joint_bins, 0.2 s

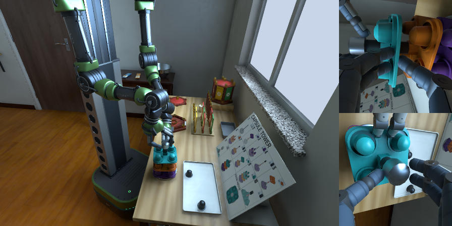R joints -5 -1 96 -9 -107 -38, 482 -170 180, 33 28 -90, 68 59 43, 34, tips 0 -24 145, 12 27 147, -12 27 147. L joints -31 -2 62 41 -28 -58, 454 -118 116, 52 -84 -14, -7 12 -99, 3, tips 0 10 145, 12 -10 146, -12 -12 146. Torso joints 792. Base. Camera 809 -675 722, -44 73 -53, 85 53 3

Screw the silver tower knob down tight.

132 134 121 118 148 43 66 128 128 128 128 128 128 128 128 128 128 128 128 128 128 128 0 128 128 128 128 128 128 128 128 128 128 128 128 128
